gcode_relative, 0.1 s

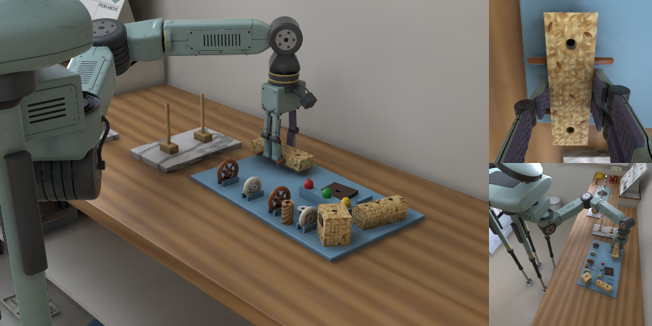R 753 74 48, 0 0 -100, -100 -7 0, 44. Base. Camera -169 -967 632, 56 72 -41, 79 -62 1

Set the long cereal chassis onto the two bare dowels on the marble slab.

G91 G1 X-2.0 Y1.8 Z7.7 A0.0 B0.0 C2.0 S41.2
